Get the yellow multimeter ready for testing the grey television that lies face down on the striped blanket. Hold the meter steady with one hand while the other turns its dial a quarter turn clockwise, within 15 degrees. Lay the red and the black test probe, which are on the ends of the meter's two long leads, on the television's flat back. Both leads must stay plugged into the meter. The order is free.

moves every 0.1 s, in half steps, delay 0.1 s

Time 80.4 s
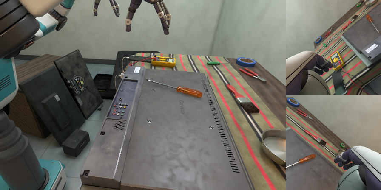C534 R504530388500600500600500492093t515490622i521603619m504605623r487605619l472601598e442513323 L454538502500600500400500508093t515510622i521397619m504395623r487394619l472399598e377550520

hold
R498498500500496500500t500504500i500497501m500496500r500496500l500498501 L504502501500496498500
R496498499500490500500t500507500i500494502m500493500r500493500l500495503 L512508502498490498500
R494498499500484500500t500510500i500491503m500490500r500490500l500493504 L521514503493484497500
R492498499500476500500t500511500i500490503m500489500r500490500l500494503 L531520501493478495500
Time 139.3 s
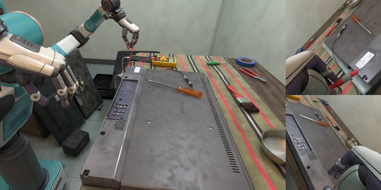C534 R455551325500600500594500535024t515528622i521567623m504568623r487568619l473569608e420564263 L487572479500600500403500526000t515463621i523449620m504451621r488452619l473448607e406574516

L498500500500500498500
hold
hold
L512502486500498500500m501501500r500501500l501502500
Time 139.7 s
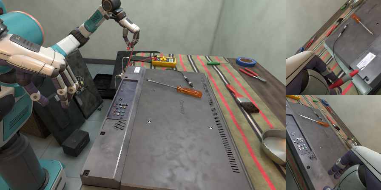C534 R455551325500600500594500535024t515528622i521567623m504568623r487568619l473569608e420564263 L488572479501600500403501525000t515463621i523449620m504451621r488452619l473448607e406574516

L528504471498496500500
L546508456496492501500
L556510447494488501500
L565514437494488501500e565482474
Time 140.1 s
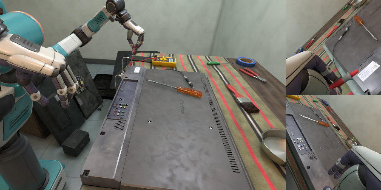C534 R455551325500600500594500535024t515528622i521567623m504568623r487568619l473569608e420564263 L495574472500600498402501521000t515463621i523449620m505451621r488452619l474448606e411572514

L572514432494486501500r501502499l500501500e570488469
L574514430494486499500
L574512430494486499500
L572514430494486499500
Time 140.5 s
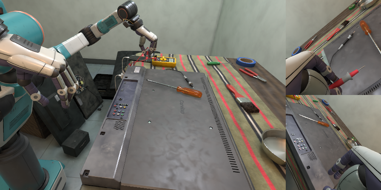C534 R456551325500600500594500535024t515528622i521567623m504568623r487568619l473569608e420564263 L511577457500600493401501511000t515463621i523449620m505451621r488452619l474448606e426568507

L572516430494486499500
L570516432494488499500
L567518437494488499500e558496446
L561524448496490499500e549506454
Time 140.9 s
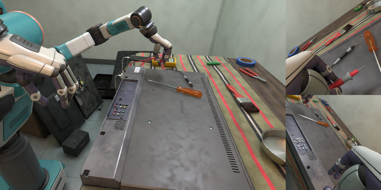C534 R455551325500600500594500535024t515528622i521567623m504568623r487568619l473569608e420564263 L527581441500599489400500501000t515463621i523449620m505451621r488452619l474448606e440564496

L550530460496494499500
L536532472498496498500
L524534484e512496486
L513530492e503496495
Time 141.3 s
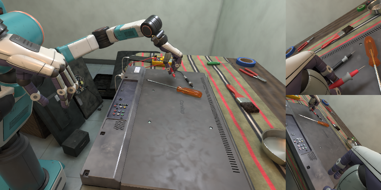C534 R456551325500600500594500535024t515528622i521567623m504568623r487568619l473569608e420564263 L538588433501599486400500496000t515463621i523449620m505451621r488452619l474448606e449565488

L506520497e500500500
L502514500e498502502
L498508500e500504502
L498504500t503481492l501501500
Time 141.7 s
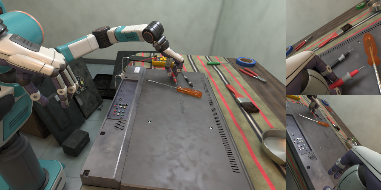C534 R455551325500600500594500535024t515528622i521567623m504568623r487568619l473569608e420564263 L539593432501599486400501496000t515463621i523449620m505451621r488452619l474448606e450565487

hold
hold
hold
Lt501485495i498508497r500501499l500501500
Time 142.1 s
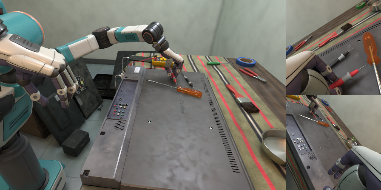C534 R455551325500600500594500535024t515528622i521567623m504568623r487568619l473569608e420564263 L539593432501599486400501496000t516463621i523449620m505451621r488452619l474448606e450565487

Lt500495498i499503499r500501500l500501500
Lt500501500i500499500m500499500r500499500l500499500
hold
Li500499500m500498500r500498500l500498500
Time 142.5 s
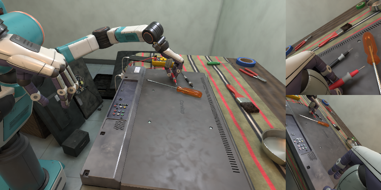C534 R456551325500600500594500535024t515528622i521567623m504568623r487568619l473569608e420564263 L539593432501599486400501496001t516465622i523447621m505451621r488452619l474448606e450565487

Lt500500499m500498500r500498500l500498500
Lt500502499i500498500m500496500r500497500l500497501
Lt500507500i500493502m500491501r500492500l499492501
Lt499510500i499487502m500487501r500489500l498488501
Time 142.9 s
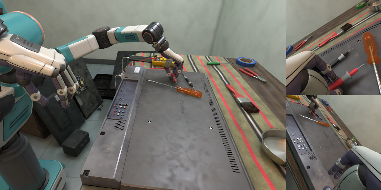C534 R456551325500600500594500535024t515528622i521567623m504568623r487568619l473569608e420564263 L539593432501599486400501496005t516466621i523446621m505448621r488449619l474445607e450565487

Lt499511501i499486502m500486501r500487500l499488501
Lt499511501i499488501m500487501r500485501l500490500
Lt500506501i499493500r499489501l500492500
Lt500502500m499495500r499493500l499493500
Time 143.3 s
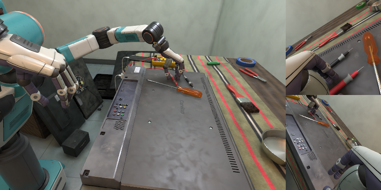C534 R456551325500600500594500535024t515528622i521567623m504568623r487568619l473569608e420564263 L539593432501599486400501496033t515479622i522430624m505431623r488432619l473431608e450565487

Lt500499500
Lt500498500
Lt500497500
Lt500498500
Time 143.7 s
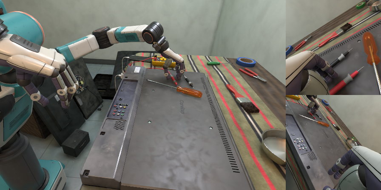C534 R456551325500600500594500535024t515528622i521567623m504568623r487568619l473569608e420564263 L539593432501599486400501496036t515479622i521428623m504428623r487428619l472425608e450565487

L500490500
L498478500
L496464503
L491456506
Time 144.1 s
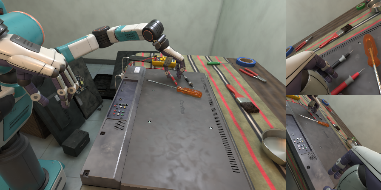C534 R456551325500600500594500535024t515528622i521567623m504568623r487568619l473569608e420564263 L539590432501599486400501496034t515477622i521428623m504428623r487428619l472425608e450564487

L479448509
L466440516
L451434524e473484522
L440434530e470488527
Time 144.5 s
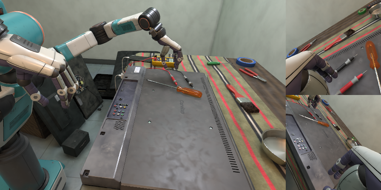C534 R455551325500600500594500535024t515528622i521567623m504568623r487568619l473569608e420564263 L533578435502599486400501496034t515477622i521428623m504428623r487428619l472425608e447560488

L438438532
L442442527
L453454522
L466468517
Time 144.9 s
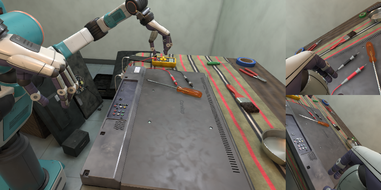C534 R455551325500600500594500535024t515528622i521567623m504568623r487568619l473569608e420564263 L520565441502599486400501496034t515477622i521428623m504428623r487428619l472425608e440556494

L483484509
L494494503
hold
hold
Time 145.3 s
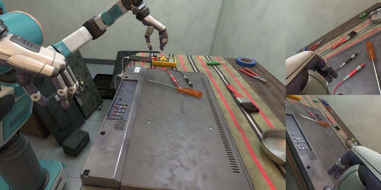C534 R456551325500600500594500535024t515528622i521567623m504568623r487568619l473569608e420564263 L517562443501599486400501496034t515477622i521428623m504428623r487428619l472425608e437555496

hold
hold
hold
hold
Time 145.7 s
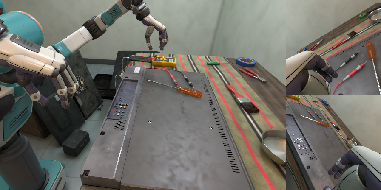C534 R456551325500600500594500535024t515528622i521567623m504568623r487568619l473569608e420564263 L517562443501599486400501496034t515477622i521428623m504428623r487428619l472425608e437555496

hold
hold
hold
hold
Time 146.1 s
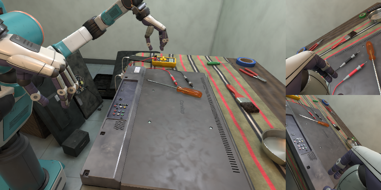C534 R455551325500600500594500535024t515528622i521567623m504568623r487568619l473569608e420564263 L517562443501599486400501496034t515477622i521428623m504428623r487428619l472425608e437555496

hold
hold
hold
hold
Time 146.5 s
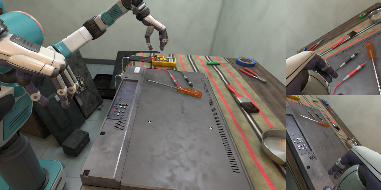C534 R455551325500600500594500535024t515528622i521567623m504568623r487568619l473569608e420564263 L517562443501599486400501496034t515477622i521428623m504428623r487428619l472425608e437555496

done
